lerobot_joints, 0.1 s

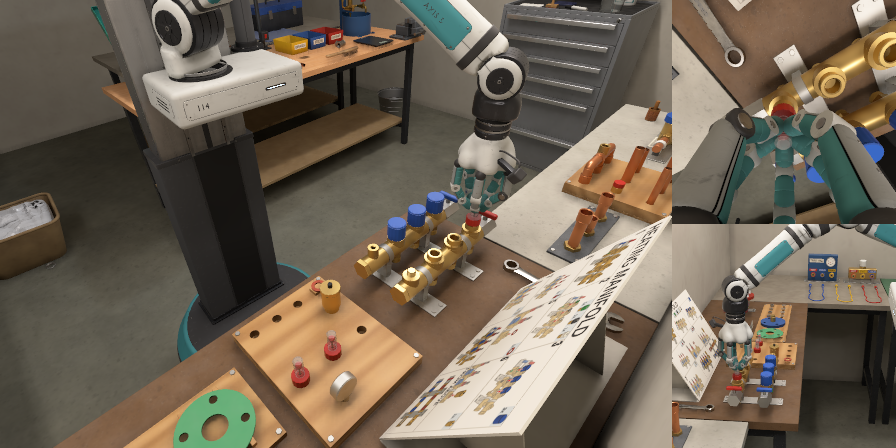R joints -25 55 73 0 52 -163, 655 278 128, 0 0 -100, -99 -14 0, 11, tips 0 -13 146, 12 -4 145, 8 10 145, -8 12 146, -14 -4 145. Torso joints 785. Base. Camera 997 -326 585, -64 47 -61, 62 78 -5
{"j1.pos": -25.0, "j2.pos": 55.1, "j3.pos": 73.1, "j4.pos": -0.1, "j5.pos": 51.6, "j6.pos": -163.0, "grip.pos": 7, "thumb_x.pos": 0.0, "thumb_y.pos": -13.1, "thumb_z.pos": 145.5, "index_x.pos": 11.8, "index_y.pos": -4.1, "index_z.pos": 145.4, "middle_x.pos": 8.0, "middle_y.pos": 10.3, "middle_z.pos": 145.3, "ring_x.pos": -7.8, "ring_y.pos": 11.7, "ring_z.pos": 145.7, "little_x.pos": -13.8, "little_y.pos": -3.9, "little_z.pos": 145.3, "t1.pos": 785.2, "forward.pos": 0.0, "left.pos": 0.0, "turn_left.pos": 0.0}

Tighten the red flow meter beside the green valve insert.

{"j1.pos": -25.1, "j2.pos": 55.2, "j3.pos": 72.8, "j4.pos": -0.2, "j5.pos": 51.9, "j6.pos": -144.9, "grip.pos": 0, "thumb_x.pos": 0.0, "thumb_y.pos": -0.4, "thumb_z.pos": 137.7, "index_x.pos": -4.9, "index_y.pos": 2.1, "index_z.pos": 133.5, "middle_x.pos": -3.0, "middle_y.pos": -4.1, "middle_z.pos": 133.4, "ring_x.pos": 3.5, "ring_y.pos": -4.2, "ring_z.pos": 132.8, "little_x.pos": 4.1, "little_y.pos": 1.7, "little_z.pos": 133.5, "t1.pos": 785.4, "forward.pos": -0.1, "left.pos": 0.0, "turn_left.pos": 0.0}
